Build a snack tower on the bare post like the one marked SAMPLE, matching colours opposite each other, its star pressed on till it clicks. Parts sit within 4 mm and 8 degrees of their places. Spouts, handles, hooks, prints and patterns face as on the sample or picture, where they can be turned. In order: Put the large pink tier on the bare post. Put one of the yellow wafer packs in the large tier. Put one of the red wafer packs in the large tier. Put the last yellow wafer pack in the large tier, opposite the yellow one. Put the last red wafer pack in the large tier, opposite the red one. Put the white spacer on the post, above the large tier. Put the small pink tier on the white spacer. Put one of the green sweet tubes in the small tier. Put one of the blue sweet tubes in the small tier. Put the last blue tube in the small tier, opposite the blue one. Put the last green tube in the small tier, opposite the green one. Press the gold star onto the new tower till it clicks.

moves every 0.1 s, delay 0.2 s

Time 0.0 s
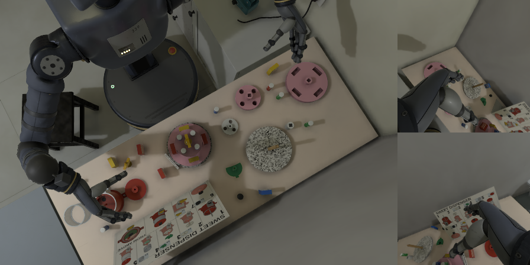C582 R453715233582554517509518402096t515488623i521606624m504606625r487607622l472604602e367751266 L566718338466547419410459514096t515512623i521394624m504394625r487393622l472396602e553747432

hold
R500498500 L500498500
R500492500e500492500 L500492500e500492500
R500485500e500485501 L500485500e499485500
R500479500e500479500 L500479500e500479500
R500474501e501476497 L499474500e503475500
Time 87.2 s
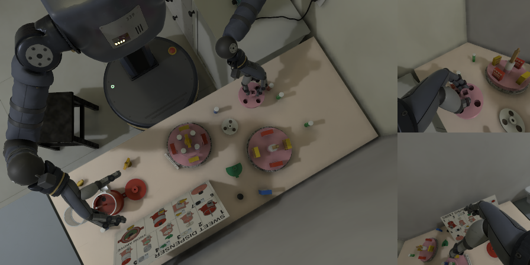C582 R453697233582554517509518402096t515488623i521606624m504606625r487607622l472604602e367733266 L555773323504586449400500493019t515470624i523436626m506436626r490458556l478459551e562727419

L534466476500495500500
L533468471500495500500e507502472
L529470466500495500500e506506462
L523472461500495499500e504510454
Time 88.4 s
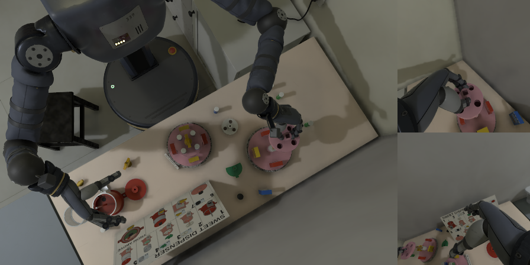C582 R453697233582554517508518402096t515488623i521606624m504606625r487607622l472604602e367733266 L574746276515587454404501472018t515470624i523436626m506436626r490457556l478459551e560731366

L497508495
hold
hold
hold
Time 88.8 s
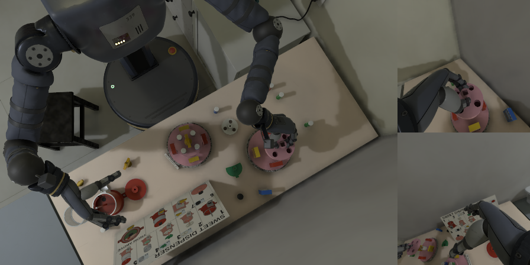C582 R453697233582554517509518402096t515488623i521606624m504606625r487607622l472604602e367733266 L572749273515587453404501472018t515470624i523436626m506436626r490457556l478459551e558732363

hold
L500505500
L499510500499499499500
L499511500
L500510500t503478493i498512496
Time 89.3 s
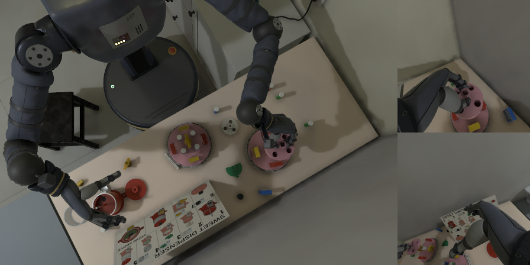C582 R453697233582554517509518402096t515488623i521606624m504606625r487607622l472604602e367733266 L572750273515587453404501472018t515470624i523436626m506436626r490457556l478459551e558733363

L500513500
L500517500
L500521501
L500522501
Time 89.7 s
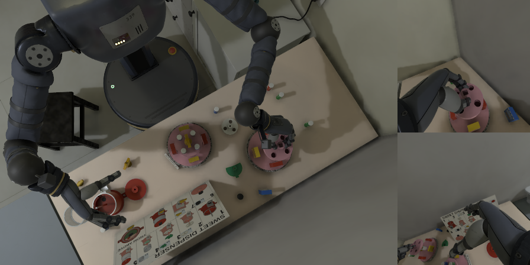C582 R453697233582554517509518402096t515488623i521606624m504606625r487607622l472604602e367733266 L572756273516587453404502471019t515470624i523436626m506436625r490457556l478459551e557736364

L500519500e499504504
L500513500
L500505500
hold
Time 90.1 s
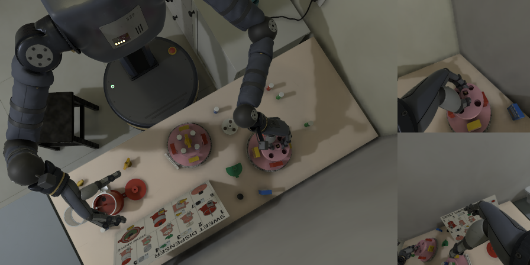C582 R453697233582554517509518402096t515488623i521606624m504606625r487607622l472604602e367733266 L572765273516587453404502471019t515470624i523436626m506436625r490457556l478459551e556738366

hold
hold
Lt501482494i499509497m500509496
Lt500493498i500504499m500504499
Lt500501500i500499500m500499500
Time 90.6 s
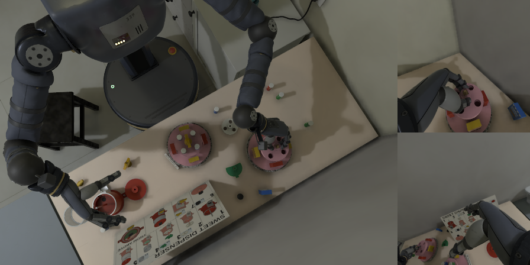C582 R453697233582554517509518402096t515488623i521606624m504606625r487607622l472604602e367733266 L572766273516587453404502471019t516470624i523436626m506436625r490457556l478459551e556738366

Lt500502500i500498500m500498500
Lt500503500i499497500m500497500
Lt500504500i499496500m500496500
Lt500508500i500492500m500492500r500501502l500502502
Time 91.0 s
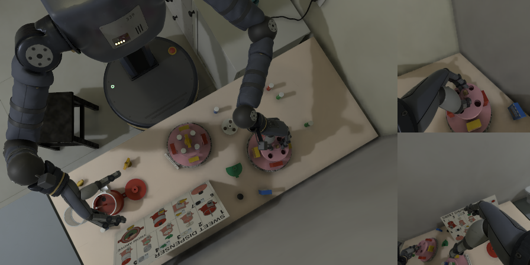C582 R453697233582554517509518402096t515488623i521606624m504606625r487607622l472604602e367733266 L572766273516587453404502471024t515473624i523434626m506434626r490457556l478459551e556738366

Lt500506500m500494500r500502506l500502505
Lr500502504l501502505
Lr500502506l500500502
L500500501r500501505l500500502
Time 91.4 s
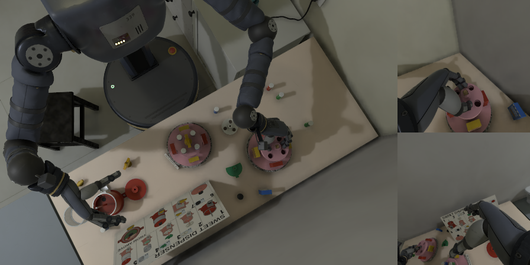C582 R453697233582554517509518402096t515488623i521606624m504606625r487607622l472604602e367733266 L572766273516587453404502471038t515480624i523426626m506427626r490459560l478461555e556738366

L499492505
L498482509l501501502
L501476512502503501500r500500501l501500502
L505475514505506502500
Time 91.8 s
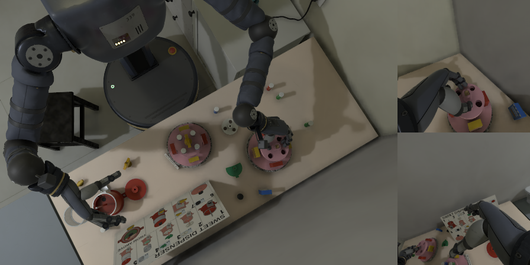C582 R453697233582554517509518402096t515488623i521606624m504606625r487607622l472604602e367733266 L571762275516587453404502471039t515480624i523426626m506427626r490460565l478461557e557738367

L510480512508509502500
L512487510511512502500t500498500i500503500m500502500l500500501
L514491508512513502500t500495499i500503499m500503499
L516494507512513501500t500498500i500502500m500502500
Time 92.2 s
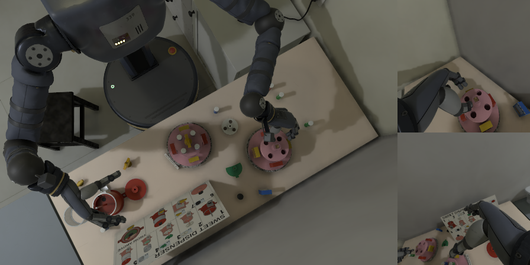C582 R453697233582554517509518402096t515488623i521606624m504606625r487607622l472604602e367733266 L574754280508592461401501484038t515480624i523427626m506427626r490460566l479461559e562732371

L517496507512513501500e510483507
L517499507512513500500
L518501506512513499500
L517503505512514499500
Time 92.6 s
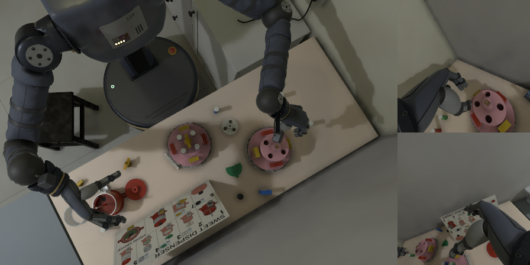C582 R453697233582554517509518402096t515488623i521606624m504606625r487607622l472604602e367733266 L580752284501597476400501501034t515478624i523429626m506429626r490460566l479461559e565727373

L516504505512514498500
L516505505512513498500
L516506505512513497500
L515508505512513496500
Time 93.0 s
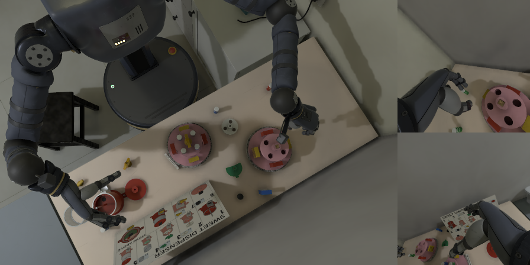C582 R453697233582554517509518402096t515488623i521606624m504606625r487607622l472604602e367733266 L589754287500600496403501524034t515478624i523429626m506429626r490460566l479461559e568721375

L514509504511513495500
L513510503511513495500
L512511504511513495500
L512512504510513494500
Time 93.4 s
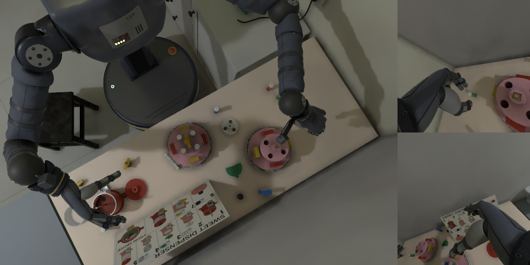C582 R453697233582554517509518402096t515488623i521606624m504606625r487607622l472604602e367733266 L595758289507599513410501543034t515478624i523429626m506429626r490460566l479461559e568720375

L511513504510513493500
L510514503510513493500
L509515503509514493500
L508515503509514492500
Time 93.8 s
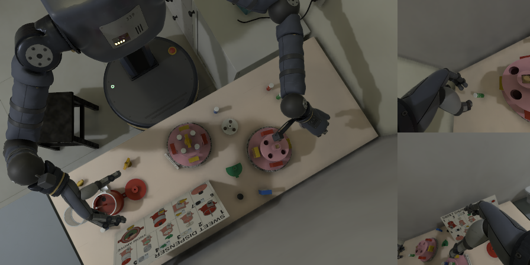C582 R453697233582554517509518402096t515488623i521606624m504606625r487607622l472604602e367733266 L601763291521594526420501561034t515478624i523429626m506429626r490460566l479461559e568719375

L507516504509513492500
L506517503508513491500
L506517503507513491500e501500505
L505517503507512491500
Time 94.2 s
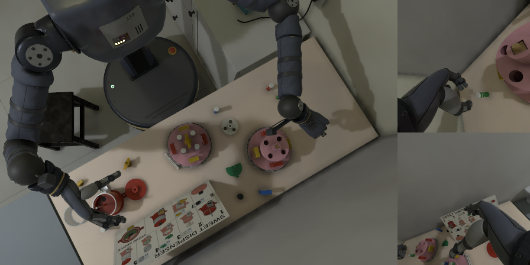C582 R453697233582554517509518402096t515488623i521606624m504606625r487607622l472604602e367733266 L605770293538587532435500576034t515478624i523429626m506429626r490460566l479461559e568721377

L505517503505509493500
L503518503503505496500
L503511502501502499500
L501504501
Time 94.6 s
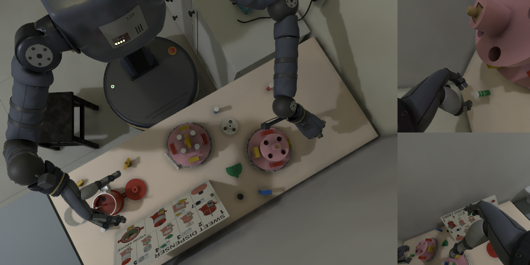C582 R453697233582554517509518402096t515488623i521606624m504606625r487607622l472604602e367733266 L607778294551579533445500584034t515478624i523429626m506429626r490460566l479461559e568722378

hold
hold
L502513501t500498500i501502500m500502500
L505527503499501500500t500497499i500503499m500503499
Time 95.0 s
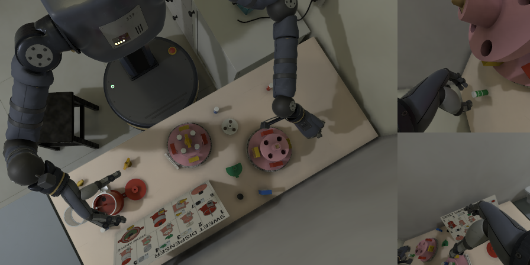C582 R453697233582554517509518402096t515488623i521606624m504606625r487607622l472604602e367733266 L607779295551579533446500584034t515478624i523429626m506429626r490460566l479461559e568722378

L505528504t500498500i500504500m500504500
L505520503500500499500t500496500i500504500m500504500
L503510501
Lt500499500
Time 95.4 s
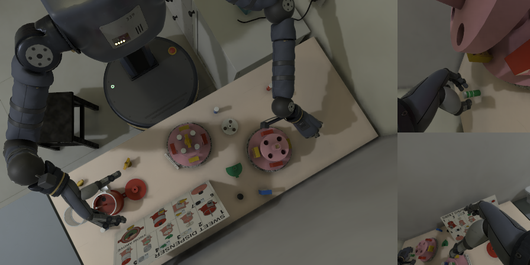C582 R453697233582554517509518402096t515488623i521606624m504606625r487607622l472604602e367733266 L610789296551579532446500584027t515475624i524433625m506433625r490460566l479461559e566726378

L499500500t500495499i500504499m500503499r500500499l500500499
Lt500499500i500501500m500501500r499500500l500499500
Lt500495499i500503499m500503499r500500499l500500499
Lt499498501i500504501m500504501r500500501l500500501
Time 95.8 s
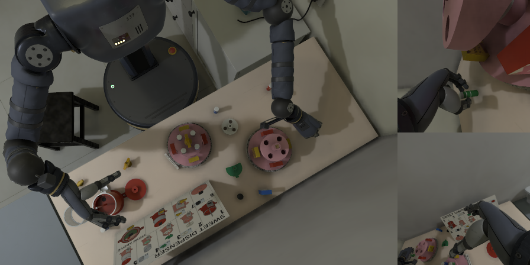C582 R453697233582554517509518402096t515488623i521606624m504606625r487607622l472604602e367733266 L610790296552579532446501584020t515471624i524436625m506436625r490460565l479461559e566727378

Li500504500m500504500
Lt500498500i500504500m500504500
Lt500495500i500506500m500506500
Lt500499500m500501500
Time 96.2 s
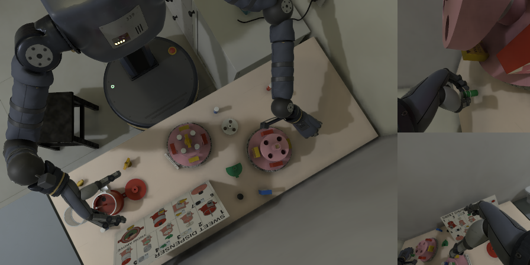C582 R453697233582554517509518402096t515488623i521606624m504606625r487607622l472604602e367733266 L610790296552579532446501584014t515469624i524440625m506440625r490460566l478461560e566727378

Lt500498499i500500499m500501499
Lt501493498i499500499m500503498r500500499l501500499
Lt501488497i499502499m500505498r500500497l501500497
L500498500i499504499
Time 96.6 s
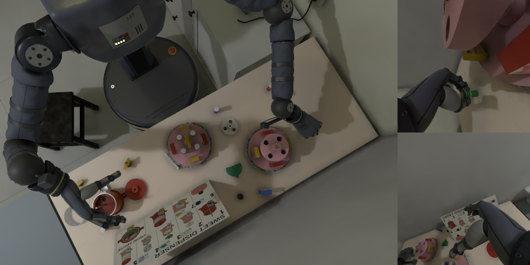C582 R453697233582554517509518402096t515488623i521606624m504606625r487607622l472604602e367733266 L610790296552579532446501584013t515469624i524442625m506441625r490460566l479461560e566727378

L500489500i499506498m499506497r500500497l501500497
L500479500r500500497l501500497
L500476501t501490497r500500497
L501479501m500506498r500500497l500500498
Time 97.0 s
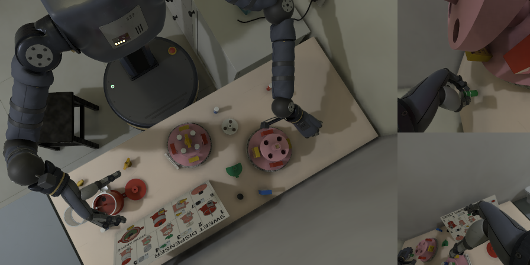C582 R453697233582554517509518402096t515488623i521606624m504606625r487607622l472604602e367733266 L610785296552579532446501584011t515467624i524442625m506441625r490460562l479461556e567725379

L500488500r500500497l500500498
hold
Lr500499498l500499498
hold
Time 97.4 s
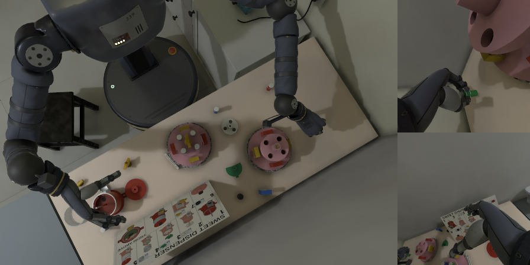C582 R453697233582554517509518402096t515488623i521606624m504606625r487607622l472604602e367733266 L610780296552579532446501584011t515467624i524442625m506441625r490460559l479461553e568723380

L500498500
L498488498500503501500r500499499l500499499e504491503
L495477496500507501500
L489472492500512501500
L484471488500515501500t500490497r499499499l500499499
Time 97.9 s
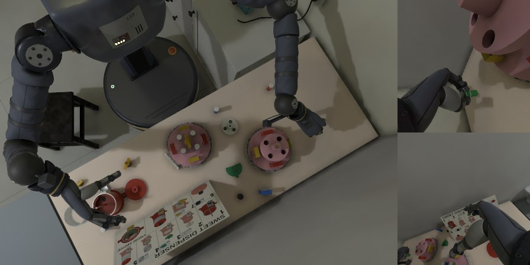C582 R453697233582554517509518402096t515488623i521606624m504606625r487607622l472604602e367733266 L609776295552580531449500586011t515467624i524442625m506441625r490459557l478459551e569720381

L481473484500517502500
L479476482500517502500
L477480481500517501500
L475482480500517502500t501489497r500499499
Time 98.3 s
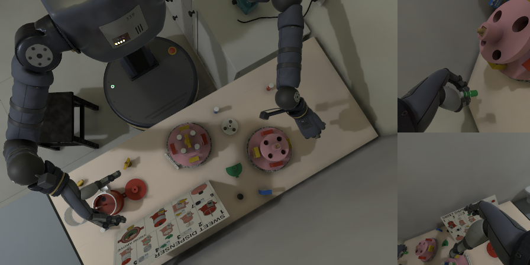C582 R453697233582554517509518402096t515488623i521606624m504606625r487607622l472604602e367733266 L602765289556581518470499595011t515467624i524442625m506441625r490458556l478458551e571715383

L474485478500517502500
L474488478500517502500e501492491
L474492477500517501500
L475496478501517501500
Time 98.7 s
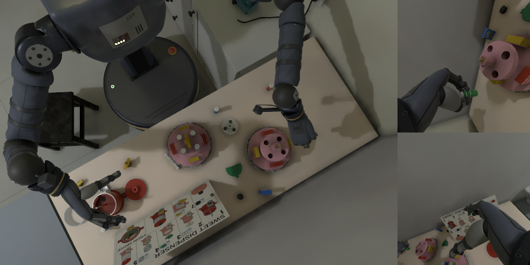C582 R453697233582554517509518402096t515488623i521606624m504606625r487607622l472604602e367733266 L593758281557582505492499600011t515467624i524442625m506441625r490457556l478458550e571714382

L478502481501514501500
L483507486500510501500
L489513491500506501500
L494515495
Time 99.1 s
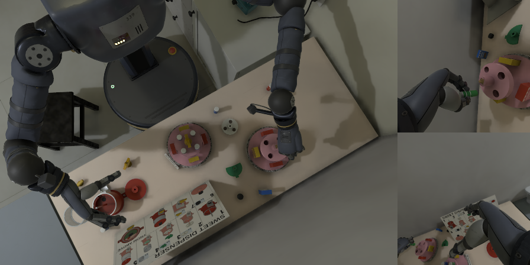C582 R453697233582554517509518402096t515488623i521606624m504606625r487607622l472604602e367733266 L581756270556583492518498598011t515467624i524442625m506441625r490457556l478458550e571713376

L497510498
L499504499
hold
hold
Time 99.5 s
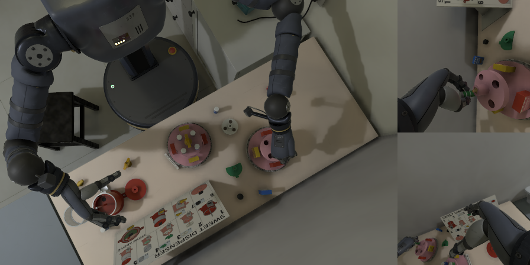C582 R453697233582554517509518402096t515488623i521606624m504606625r487607622l472604602e367733266 L578761268555583490522498598011t515467624i524442625m506441625r490457556l478458550e570715375

L500501501499500501500
L500502502
L500502502
L500502501
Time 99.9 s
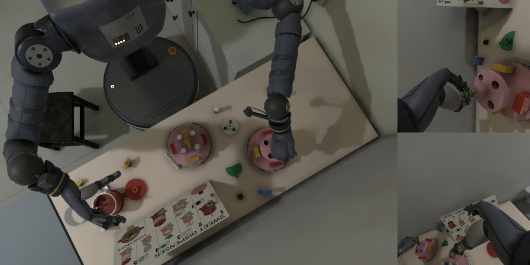C582 R453697233582554517509518402096t515488623i521606624m504606625r487607622l472604602e367733266 L579762268554583489522499598011t515467624i524442625m506441625r490457556l478458550e570715375

L500504500
L500506500
L500505500
hold
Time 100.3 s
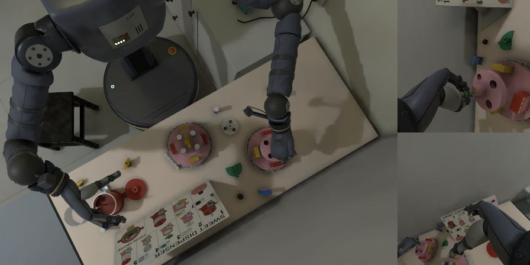C582 R453697233582554517509518402096t515488623i521606624m504606625r487607622l472604602e367733266 L579764268554583489522499598011t515467624i524442625m506441625r490457556l478458550e570716375

hold
hold
L500502500
L500504500
L500505500500501500500
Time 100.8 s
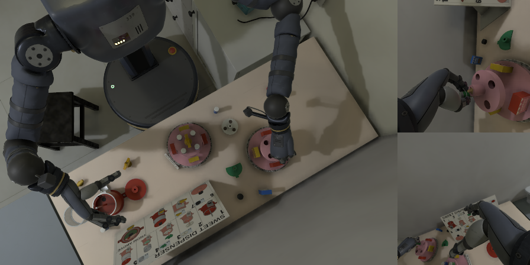C582 R453697233582554517509518402096t515488623i521606624m504606625r487607622l472604602e367733266 L579764268554583489522499598011t515467624i524442625m506441625r490457556l478458550e570716375

L500505500500502500500
hold
hold
hold
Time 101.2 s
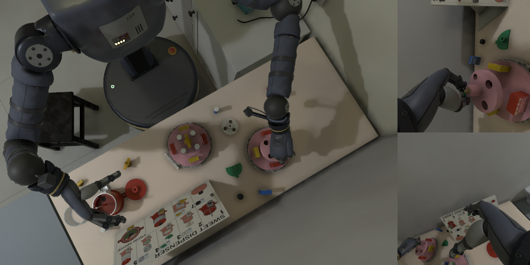C582 R453697233582554517509518402096t515488623i521606624m504606625r487607622l472604602e367733266 L579766268554583488523499597011t515467624i524442625m506441625r490457556l478458550e569717376

Lt500494498i500502499m500503499
Lt499500500i500501500m500501500
Lt500502500i500498500m500498500
Lt500502500i500497500m500497500
Lt500503500i500496500m500496500
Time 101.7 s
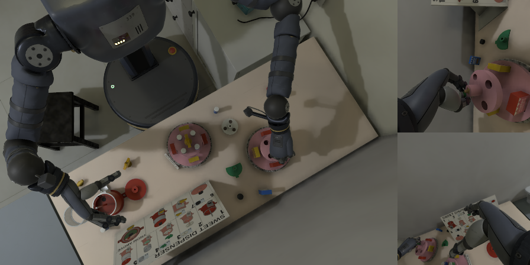C582 R453697233582554517509518402096t515488623i521606624m504606625r487607622l472604602e367733266 L579766268554583488523499597013t515469625i524442625m506441626r490457556l478458550e569717376

Lt500507500i500491500m500492500r500501502l500501501
Lt500505500i500492500r500502506l501502505
Lr500501504l500501504
Lr500503504l501502504
